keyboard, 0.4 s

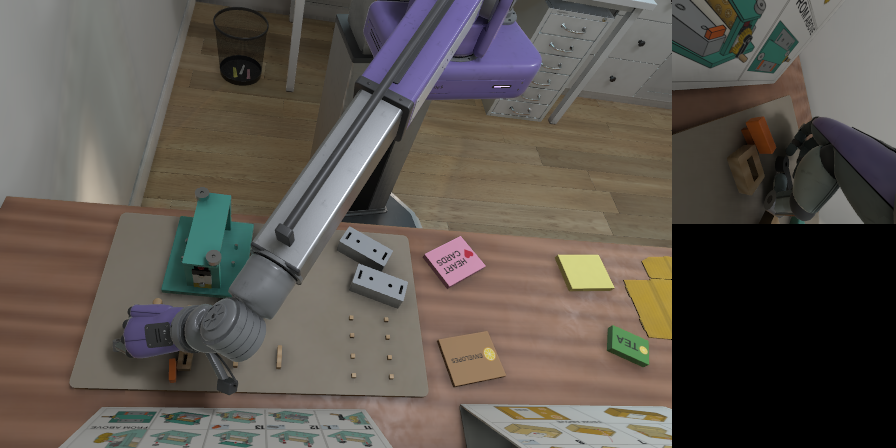R -169 755 285, -17 85 51, -95 -1 -30, 12, tips 17 25 104, 17 69 104, 6 36 86, -9 31 78, -18 32 70. Base. Camera 766, 14 81 58, 98 -18 0

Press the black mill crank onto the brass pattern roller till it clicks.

> x3 thumb 1 5 -1 index 0 -6 0 middle 1 -1 0 ring -1 0 0 little 0 0 -1
